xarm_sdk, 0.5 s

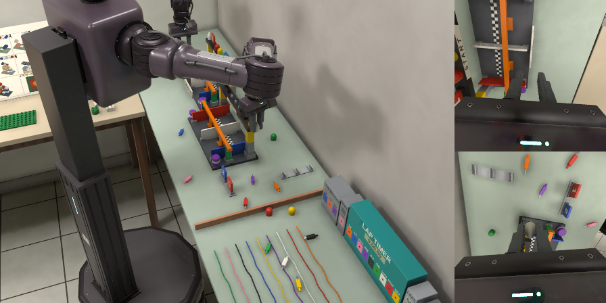R 399 -283 974, 0 -1 -100, -99 11 0, 18. L 550 307 972, 0 0 -100, -92 38 0, 25. Base. Camera -514 -1220 1963, 49 59 -64, 75 -66 -3
right.set_servo_cartesian([398.6, -283.4, 973.6, 179.9, -0.4, -96.1])
right.set_gripper_position(138)
left.set_servo_cartesian([549.7, 307.5, 972.1, 179.9, 0.0, -112.6])
left.set_gripper_position(193)
base.move(0.0, 0.0, 0.0)

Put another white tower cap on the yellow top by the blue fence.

right.set_servo_cartesian([424.3, -227.9, 1000.1, 179.9, -0.6, -111.2])
right.set_gripper_position(67)
left.set_servo_cartesian([549.8, 307.8, 971.7, 179.9, 0.0, -112.6])
base.move(-0.1, -0.1, 0.0)
